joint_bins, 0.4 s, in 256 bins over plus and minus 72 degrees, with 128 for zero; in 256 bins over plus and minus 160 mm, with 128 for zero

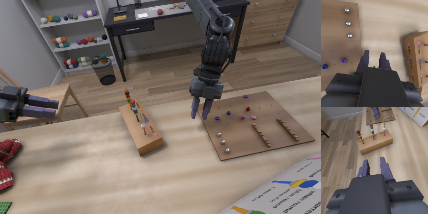R joints 2 68 -65 99 -20 28 10, 211 -225 191, 6 85 -52, 100 -7 0, 30. L joints -23 8 6 90 -40 -43 17, 301 217 73, 27 -32 -91, -32 -92 23, 29. Torso joints 786. Base. Camera 648 17 512, -70 14 -70, 29 95 -10

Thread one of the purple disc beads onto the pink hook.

128 128 128 128 128 128 128 83 131 126 128 128 142 108 138 78 128 128 128 128
